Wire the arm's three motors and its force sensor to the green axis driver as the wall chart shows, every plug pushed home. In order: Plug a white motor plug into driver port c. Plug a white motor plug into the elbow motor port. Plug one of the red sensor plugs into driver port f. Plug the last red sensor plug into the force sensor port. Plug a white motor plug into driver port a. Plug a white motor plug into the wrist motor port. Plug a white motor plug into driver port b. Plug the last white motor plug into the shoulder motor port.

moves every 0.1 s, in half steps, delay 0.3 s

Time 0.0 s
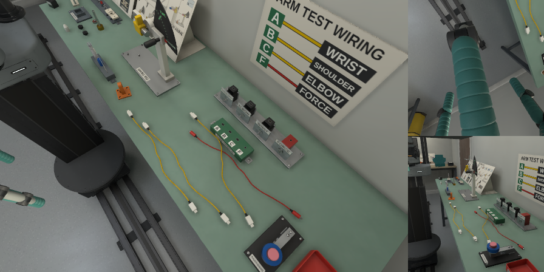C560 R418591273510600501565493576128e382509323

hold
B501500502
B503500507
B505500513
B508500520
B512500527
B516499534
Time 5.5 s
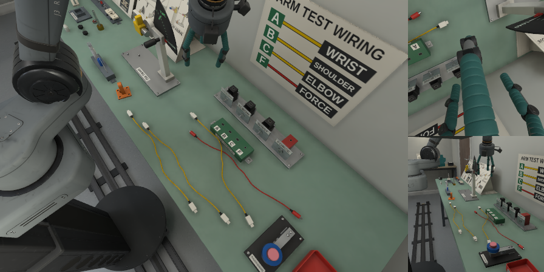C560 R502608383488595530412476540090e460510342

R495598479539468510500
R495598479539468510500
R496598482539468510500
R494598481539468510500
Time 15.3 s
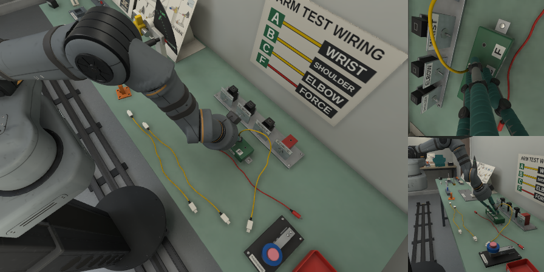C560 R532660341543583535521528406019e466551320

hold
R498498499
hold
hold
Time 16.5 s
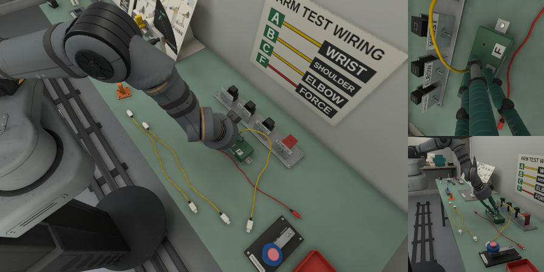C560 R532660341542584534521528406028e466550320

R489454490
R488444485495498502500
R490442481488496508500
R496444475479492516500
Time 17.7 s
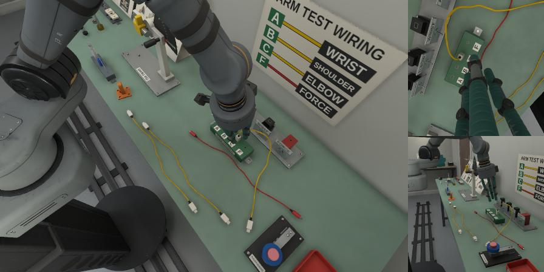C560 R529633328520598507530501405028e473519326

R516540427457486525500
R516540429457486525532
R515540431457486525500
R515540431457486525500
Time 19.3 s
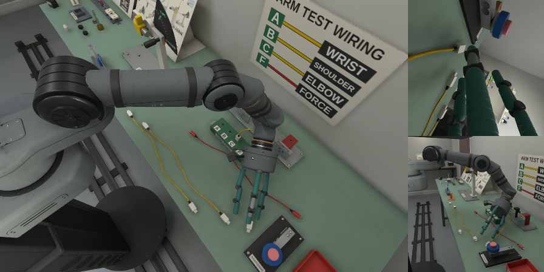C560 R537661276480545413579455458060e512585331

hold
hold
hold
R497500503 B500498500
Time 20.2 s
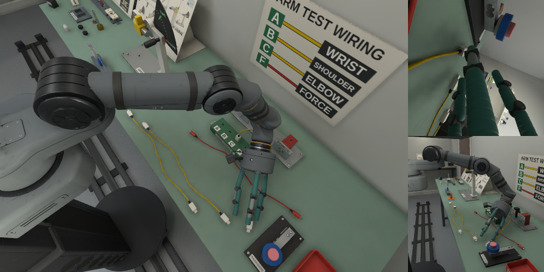C560 R537663276481544412579455460060e512587331

R484500520 B499486500
R483500522 B499485500
R481500523 B499485500
R480500525 B499485500
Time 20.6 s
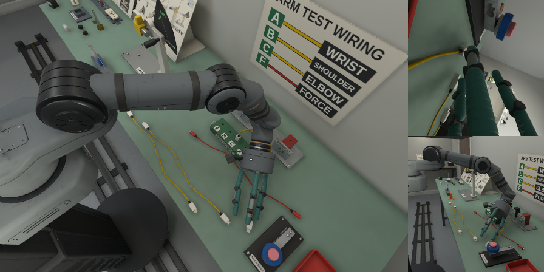C560 R536663276481544412579455460060e514586330

R480500527 B499484500
R480500525 B499484500
R481500523 B499484500
R481500523 B499485500
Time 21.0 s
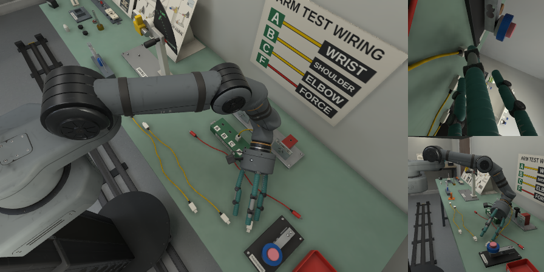C560 R537663276481544412579455460060e516584329

R483500523 B499486501
R483500522 B500487501
R484500520 B500488500
R487500517 B499490500
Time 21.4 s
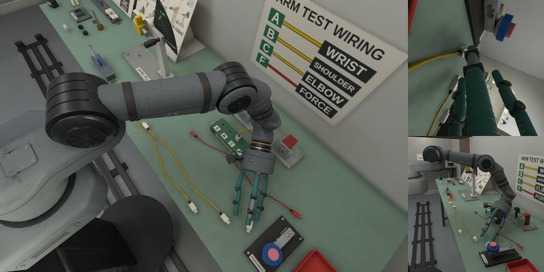C560 R537663276481544412579455460060e518583329

R490500511 B499492500
R493500508 B500494500
R495500507 B500496500
hold
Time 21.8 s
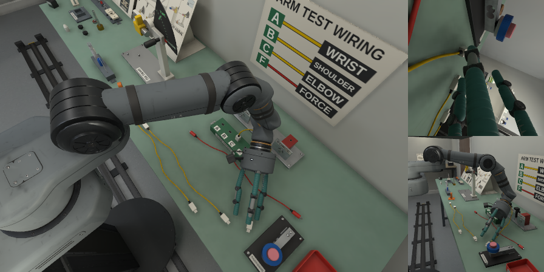C560 R537663276481544412580455460060e520582328

hold
hold
hold
R505504498500502500466
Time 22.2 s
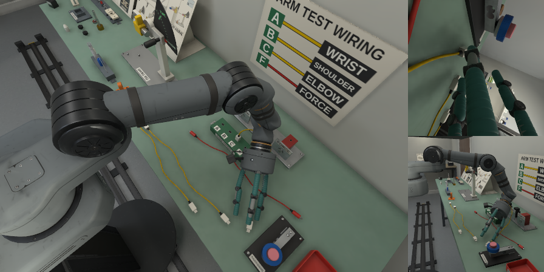C560 R537663276481544412580455460060e520582328

R508506495500506500500
R517516489500514500500
R523524483500518500500
R516530485499514502500
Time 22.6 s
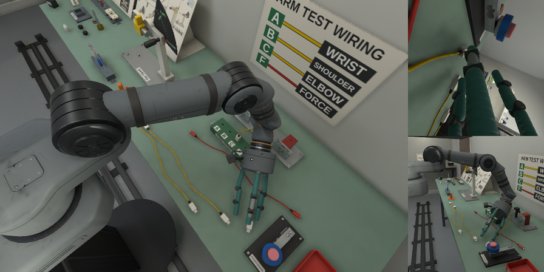C560 R537663276480544412579455459060e521582327

R505530491500506500500
R501522498
R502510501
R503508499
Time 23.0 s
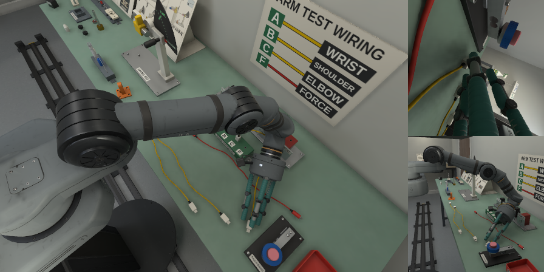C560 R541667273471544415575455451032e523595320

R503508499502500501490
R503508499502500501490
R503508499502500501490
R504506500501500498478
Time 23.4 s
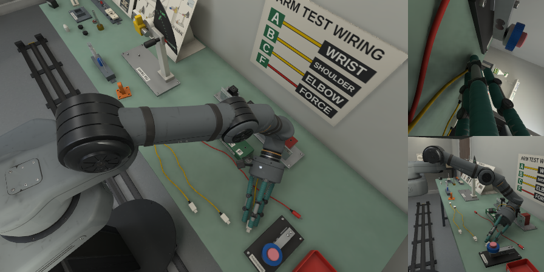C560 R541670273470543415574454451026e522599319

hold
R503504499
hold
R503496499
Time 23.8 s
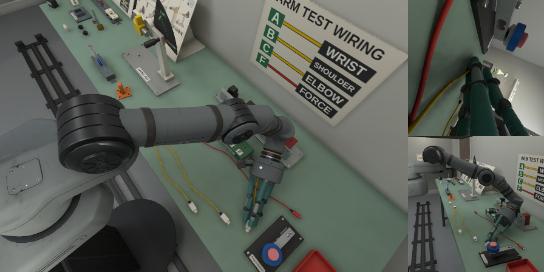C560 R541670273470543415574455450020e522600318

R503486499
R502470501
R500462500
R498472499
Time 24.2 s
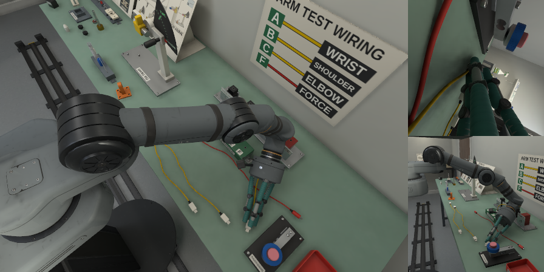C560 R541670273470544415574455450019e522599319

hold
hold
hold
hold
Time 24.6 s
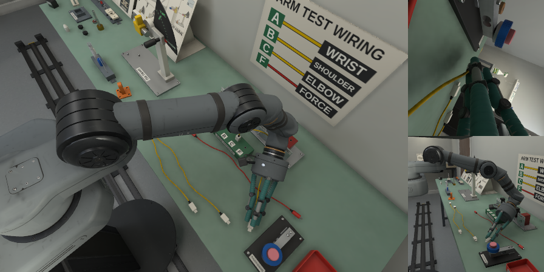C560 R541664273470544415574455450019e524589320

hold
R501494509503500499500
R502484518508502495500
R502462541520506486500
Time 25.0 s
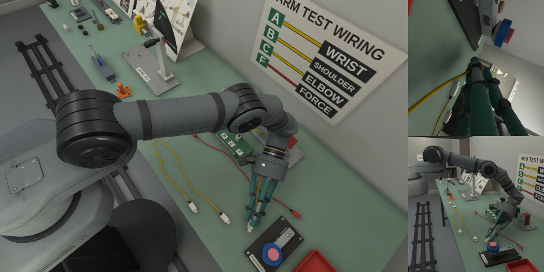C560 R541663273470544415574455450019e524590320

R501440562529510479500
R499426577535512475500
R501424579537514475500
R502428586539514474500
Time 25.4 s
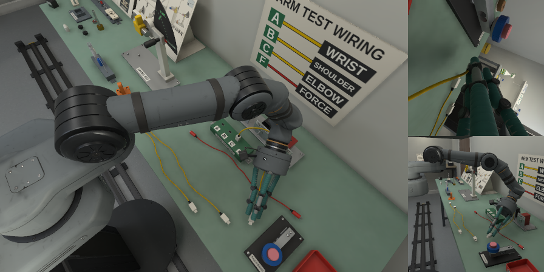C560 R541658279472554421570455444019e524580322

R504438593539514474500e443402504
R505450602537514475500
R505458608537514475500
R505462608537512475500
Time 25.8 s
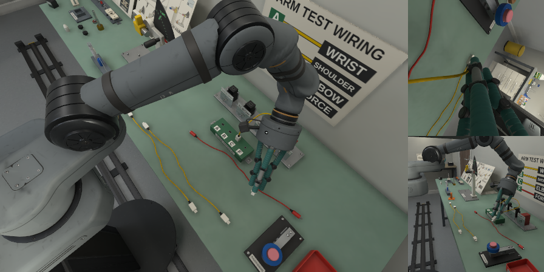C560 R542643296479579442555461426019e516550325

R505462608538512473500
R506464611538512473500
R505472613538512473500
R507492613539512474500
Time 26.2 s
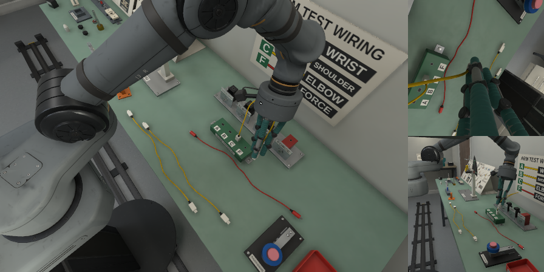C560 R543634319491594467541473413019e503535327

R508510612539512474500
R507522613540512472500
R505526613538512471500
R504528610538512473500
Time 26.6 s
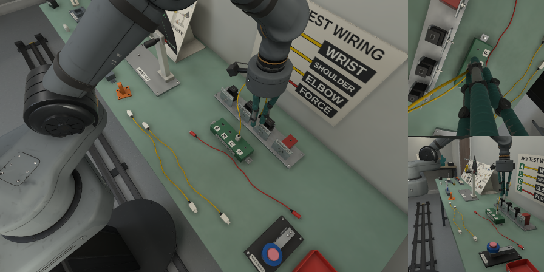C560 R544630344508599494529492405019e491526329

R506530600534510476500
R505536566523506483500
R505542534512504490500
R501534513
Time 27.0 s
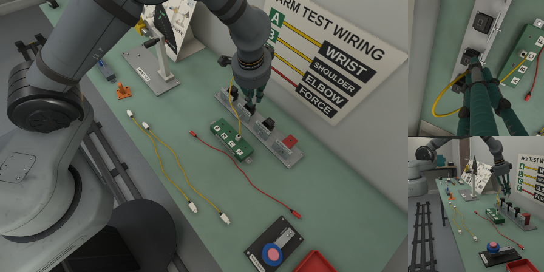C560 R545635367528594519520514403019e483527334

R499522504
hold
hold
hold
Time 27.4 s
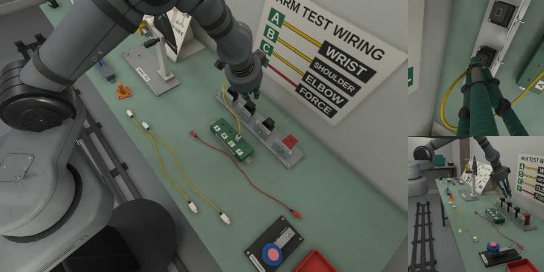C560 R546642374535590526518520404019e483533338

R500504500
R500508500501500503500
R500512500502500505500
R501512498
R501512498
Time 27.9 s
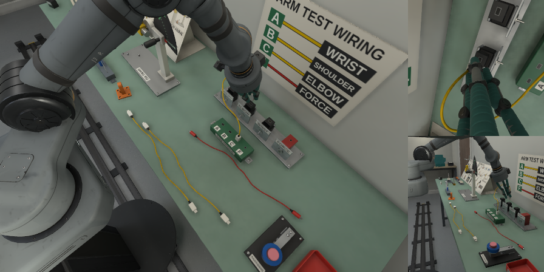C560 R546643374534590526519520404019e483534338

R498512499
R500512500
R500510500
R500510500
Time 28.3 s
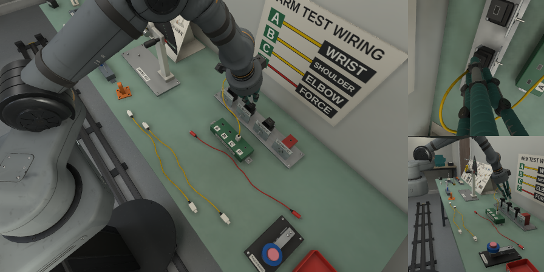C560 R546645374532591527518522404019e484536337

R500510500
R500510500
R500512500
R500516500
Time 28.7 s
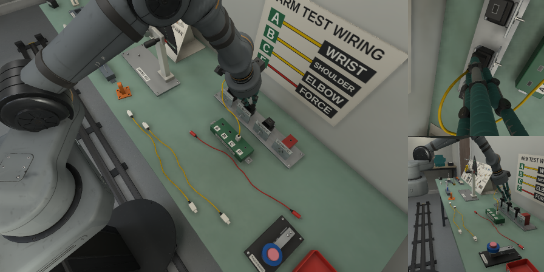C560 R546648374532591527518522404019e485538338

R497518501
R497520501
R497522501
R497524501
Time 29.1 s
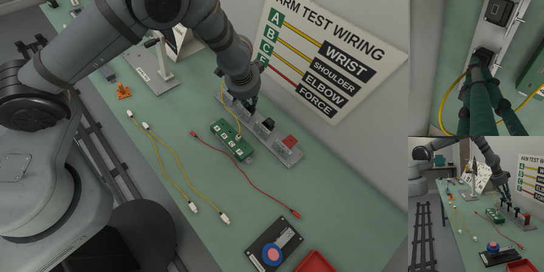C560 R546649374533590527518522404019e485539338

R497524501
hold
hold
R497514501
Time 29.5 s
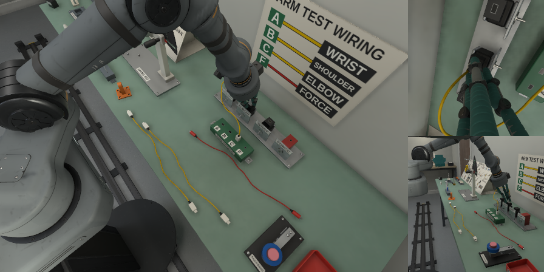C560 R546650374534590527518522404019e484541338

R497510501
R497506501
R498502499
R498500499
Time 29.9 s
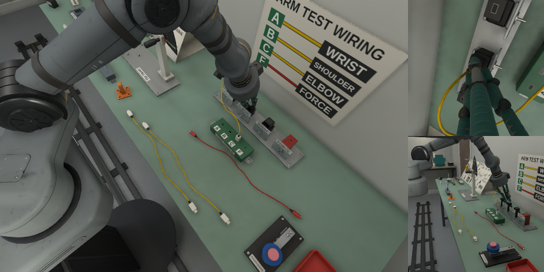C560 R546650374534590527518522404019e484541338

R498498499
R497496501
hold
hold
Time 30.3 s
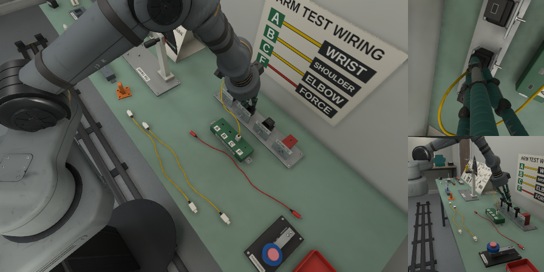C560 R546650374533591527518522404019e485540338

R498498499500500500510
R498498499500500500509
R500498500
hold
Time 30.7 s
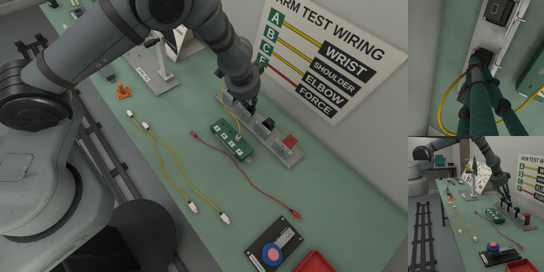C560 R546650374533591526518521404019e485540338

hold
R500494500
R496488499
R493472495
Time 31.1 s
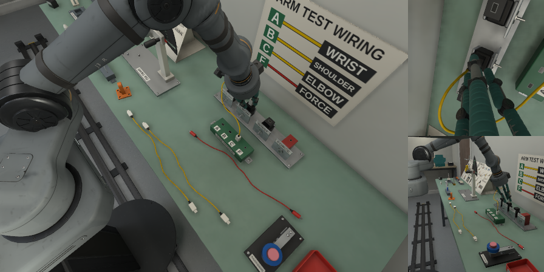C560 R545650374533591526518521404028e485539338

R490456492
R489442490
R485434488e469452484
R480420484e461444479
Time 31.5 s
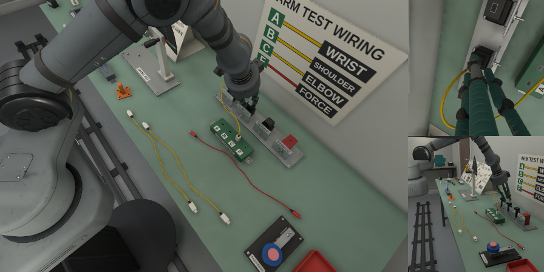C560 R545647374533591526518522404028e484537338

R475404480e454436474
R474398478e448438472
R474400478499500504500
R470416478498504510500
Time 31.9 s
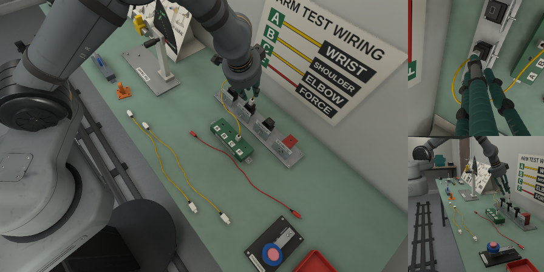C560 R542632371533591527518522404028e477526334

R463436478499512519500
R457466478502520530500
R452492480502526541500
R456514480500528547500
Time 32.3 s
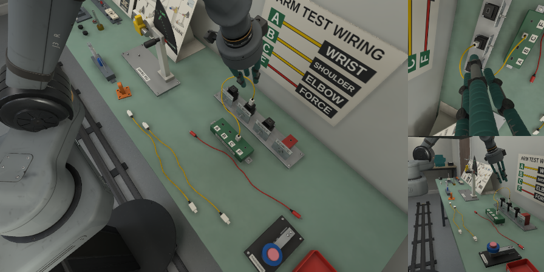C560 R536612367531591526517522404028e466514328

R461532479501530549500
R465546479502530548500
R467552479502530548500
R467556479502530548500
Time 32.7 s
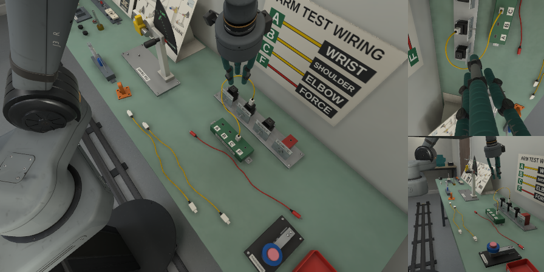C560 R526608362510597523493524403028e468512326

R469556480502532546500
R471554481502530546500
R471554481502530546532
R471554485502530546500
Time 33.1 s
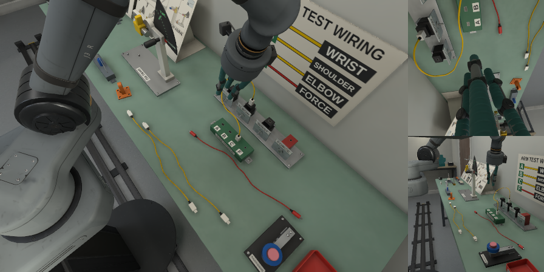C560 R519618357482595525464517408028e483519324

R470554489502530546500
R470554495502530546500
R470554500502530546500
R473554503503532544500
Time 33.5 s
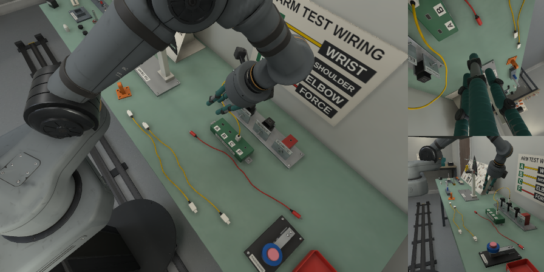C560 R513630354458584533441502419036e499530320

R473554503501530543500
R474552501501530543500
R476554502502530541500
R480554501502522530500
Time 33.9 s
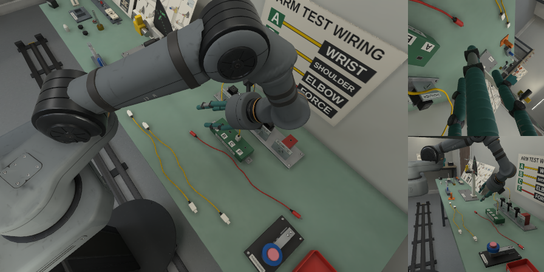C560 R506642353440566546428480434060e514547315

R487552501501514520500
R495538502
R500520500
R501506498499502497500
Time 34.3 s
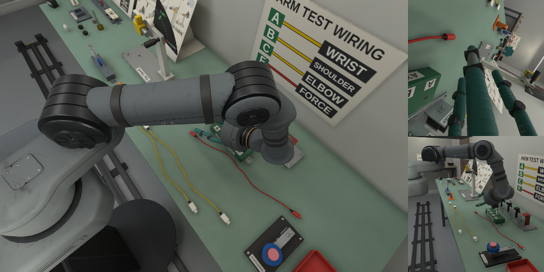C560 R501653354433546559425458448060e522567308

hold
hold
hold
R498504499
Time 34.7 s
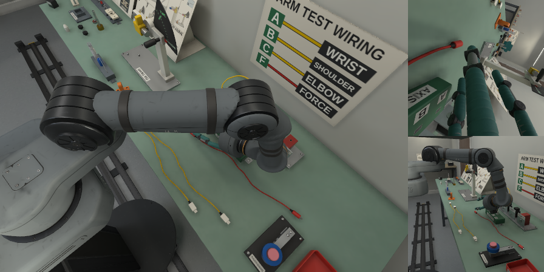C560 R501658354434543561425455451060e523573307

R495508496500500500463
R488520491e491516495
R482530485
R480536484
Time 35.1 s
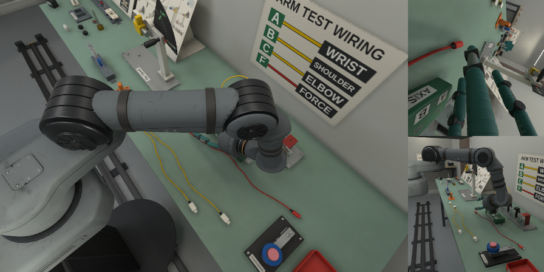C560 R500659354434544561425455451060e523573307

R481536487497500501500
R489532494
R494526498
R497518501
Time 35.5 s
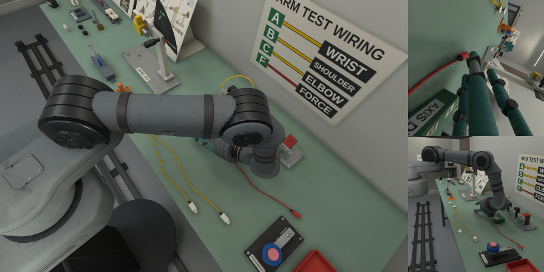C560 R498663352434544561425455451039e522578305

hold
R500508500
R500508500501500498490
R500508500499500497490
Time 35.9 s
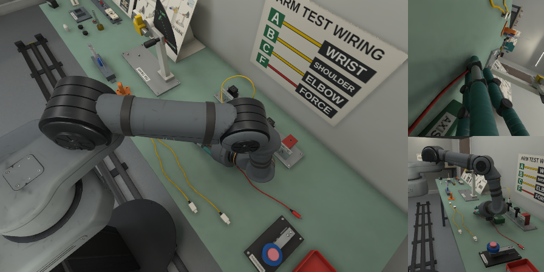C560 R495669350434544561426454451023e522583305

R499508502499500497490
R503506503499502497482
hold
hold
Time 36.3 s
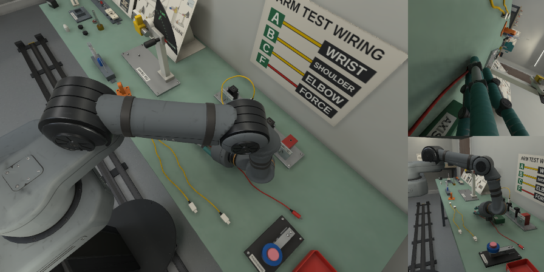C560 R495670350433543561426454451018e522583305

R503502503
R503496503
R501486503
R499470502
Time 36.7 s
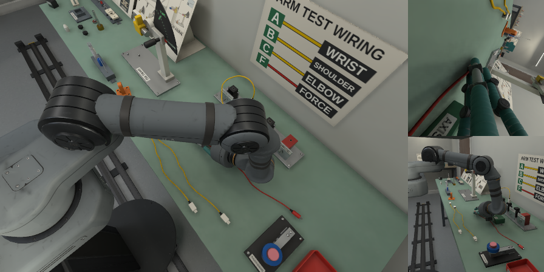C560 R495670350434544561425454452015e522583304

R500462500
R500472500
R500490500501498503500
hold
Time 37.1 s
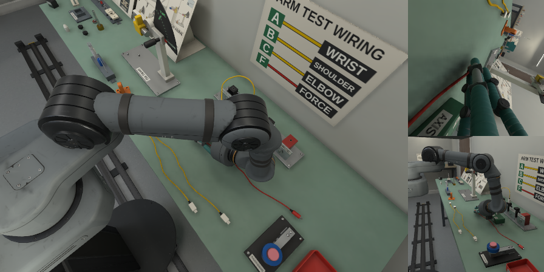C560 R495667351435545561424455452015e522579305

hold
hold
hold
R501498498501498496500
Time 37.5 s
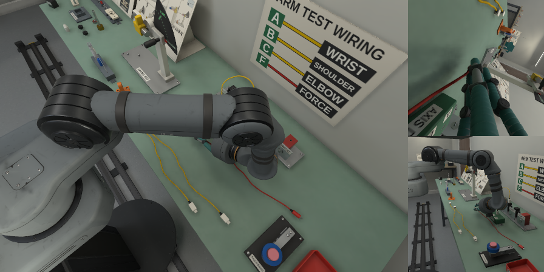C560 R496663351434544561425455451015e522576305

R504492495502492490500
R509482488502482477500
R514474484505472463500
R518468481507466458500
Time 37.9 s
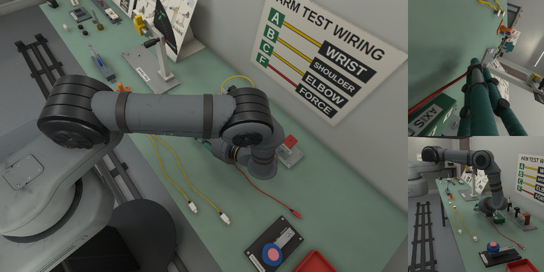C560 R496663350434544561425456451015e522576305

R519466477508464456500
R521466478508462456500
R521466478506462455500
R521466478506462455500
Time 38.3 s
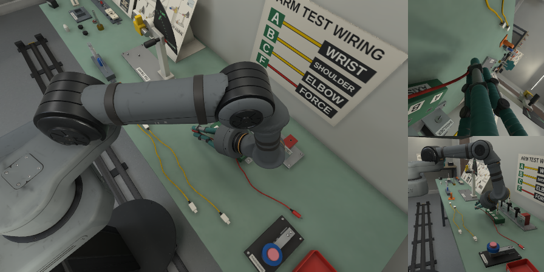C560 R498658347437558551427476436015e519562308

R524468477508464456500
R527474474508464456500
R533482469507464453500
R534486466507464453500
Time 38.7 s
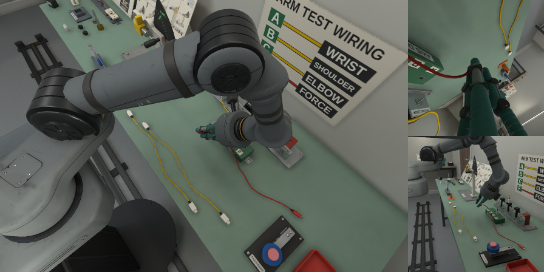C560 R503651342448576539443502418015e510545312

R534488466506464455500
R536490466506464455500
R538490467506464455500
R536488466507464453500
